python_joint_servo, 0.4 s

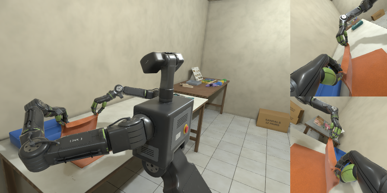R joints 80 42 -73 87 109 -47 -33, 567 -74 990, 15 32 -94, 37 86 35, 1, tips 15 41 123, 21 58 125, 4 57 125, -13 52 122, -28 54 109. L joints 74 50 -60 84 114 -60 -44, 561 172 1004, 14 -32 -94, -35 87 -35, 0, tips 17 -43 123, 21 -57 125, 4 -57 125, -13 -51 122, -28 -53 110. Torso joints 371. Base. Camera -318 694 1438, 53 -81 -27, -83 -56 5
right.servo_j([1.399, 0.730, -1.281, 1.514, 1.899, -0.826, -0.568])
right.gripper.move(0.001)
right.move_thumb(0.015, 0.041, 0.123)
right.move_index(0.021, 0.058, 0.125)
right.move_middle(0.004, 0.057, 0.125)
right.move_ring(-0.013, 0.052, 0.122)
right.move_little(-0.028, 0.054, 0.109)
left.servo_j([1.289, 0.876, -1.056, 1.462, 1.996, -1.052, -0.772])
left.gripper.move(0.000)
left.move_thumb(0.017, -0.043, 0.123)
left.move_index(0.021, -0.057, 0.125)
left.move_middle(0.004, -0.057, 0.125)
left.move_ring(-0.013, -0.051, 0.122)
left.move_little(-0.028, -0.053, 0.110)
torso.move(0.371)
base.move(0.000, 0.000, 0.000)

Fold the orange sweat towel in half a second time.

right.servo_j([1.387, 0.779, -1.298, 1.634, 1.878, -0.844, -0.538])
right.gripper.move(0.000)
right.move_thumb(0.017, 0.051, 0.120)
right.move_index(0.021, 0.051, 0.123)
right.move_middle(0.005, 0.053, 0.123)
left.servo_j([1.274, 0.953, -1.093, 1.596, 2.013, -1.049, -0.771])
left.move_thumb(0.017, -0.052, 0.119)
left.move_index(0.020, -0.049, 0.122)
left.move_middle(0.004, -0.053, 0.124)
